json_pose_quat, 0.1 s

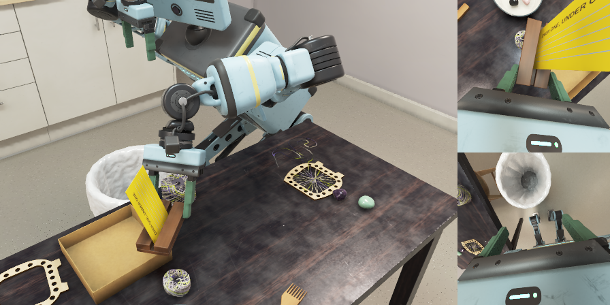R 428 62 258, 0 0 -100, 0 -100 0, 110. L 616 495 105, 39 32 -87, 63 -77 0, 59. Camera 891 1022 644, -51 -64 -57, -78 62 0
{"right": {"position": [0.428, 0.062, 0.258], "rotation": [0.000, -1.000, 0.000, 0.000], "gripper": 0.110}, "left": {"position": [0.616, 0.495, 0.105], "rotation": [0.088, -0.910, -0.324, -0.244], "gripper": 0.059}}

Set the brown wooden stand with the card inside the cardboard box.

{"left": {"position": [0.634, 0.482, 0.104], "rotation": [0.066, -0.933, -0.249, -0.251], "gripper": 0.051}}
